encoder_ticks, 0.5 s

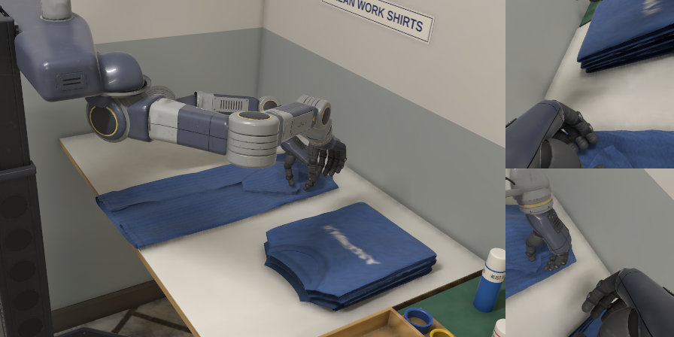R joints 56 94 -100 83 94 -44 2, 587 -259 963, 0 0 -100, 91 42 0, 26, tips 15 27 124, 21 67 125, 4 67 125, -13 68 121, -28 70 110. L joints -20 62 -10 25 32 -54 -39, 654 -108 835, 2 -3 -100, -57 82 -3, 27, tips 15 -26 124, 21 -68 125, 4 -68 125, -12 -67 122, -28 -70 109. Torso joints 578. Base. Camera -320 -1288 1692, 50 73 -47, 84 -53 7
2685,3115,913,2993,3117,1550,2068,26,15,27,124,21,67,125,4,67,125,-13,68,121,-28,70,110,1820,2751,1935,2332,2414,1434,1601,27,15,-26,124,21,-68,125,4,-68,125,-12,-67,122,-28,-70,109,578,0,0,2048

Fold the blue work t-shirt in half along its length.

2685,3115,913,2993,3117,1550,2068,26,15,26,124,21,68,126,4,68,125,-13,68,121,-28,70,109,1828,2698,1967,2388,2464,1487,1541,27,15,-26,124,21,-68,125,4,-68,125,-13,-68,122,-27,-70,109,578,0,0,2048
